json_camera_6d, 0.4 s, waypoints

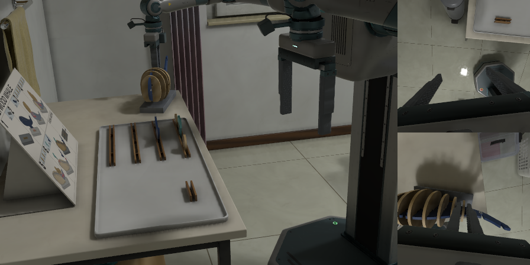R -164 -232 2018, 5 93 36, 17 -37 91, 16. L 217 -31 1058, 5 93 36, -39 -32 86, 128. Base. Camera 1353, -5 -93 -36
{"right": {"position": [-0.164, -0.232, 2.018], "rotation": [-0.984, -0.017, 0.175, 0.169, -0.367, 0.915], "gripper": 0.016}, "left": {"position": [0.217, -0.031, 1.058], "rotation": [-0.918, 0.189, -0.349, -0.393, -0.316, 0.863], "gripper": 0.128}, "base": [0.000, 0.000, 0.000]}

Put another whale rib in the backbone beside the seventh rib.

{"right": {"position": [-0.160, -0.294, 1.955], "rotation": [-0.968, -0.048, 0.248, 0.248, -0.363, 0.898], "gripper": 0.016}, "left": {"position": [0.217, -0.031, 1.058], "rotation": [-0.918, 0.190, -0.349, -0.393, -0.316, 0.863], "gripper": 0.128}, "base": [0.000, 0.000, 0.000]}
